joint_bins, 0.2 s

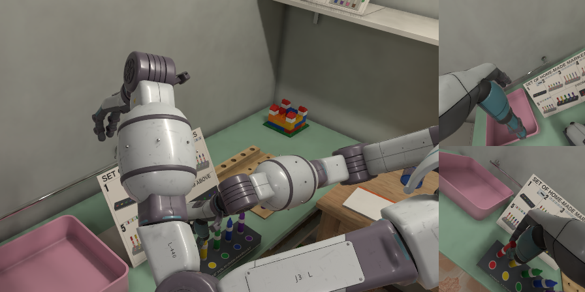R joints 61 9 -73 96 13 -86 68, 627 208 139, 2 1 -100, 99 12 2, 4, tips 21 42 153, 24 77 154, 9 55 80. L joints 67 44 -28 103 47 -96 29, 752 316 465, 0 0 -100, -100 0 0, 119, tips 22 14 152, 30 -130 154, 6 -130 154. Torso joints 541. Base. Camera 22 889 1050, 52 -67 -54, -77 -64 6

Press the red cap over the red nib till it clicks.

127 128 128 127 127 129 128 0 129 132 126 129 124 126 128 128 128 128 128 128 128 128 128 128 255 128 128 128 128 128 128 128 128 128 128 128 128 128
